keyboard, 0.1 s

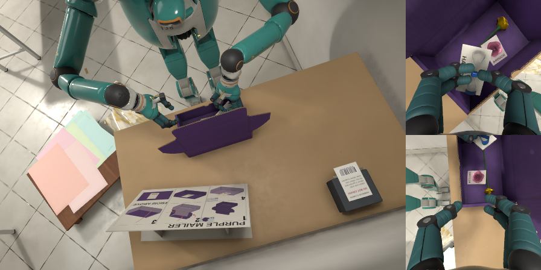R -274 856 381, 45 89 8, 24 -3 -97, 40, tips 0 -29 146, 12 28 146, -12 27 147. L -82 921 404, -19 93 -33, -87 0 49, 6, tips 0 15 130, 12 -6 131, -12 -10 131. Base. Camera 1022, -17 93 32, 98 18 0

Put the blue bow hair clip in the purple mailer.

R> x1 L> f17 s1 i2 l1 x6
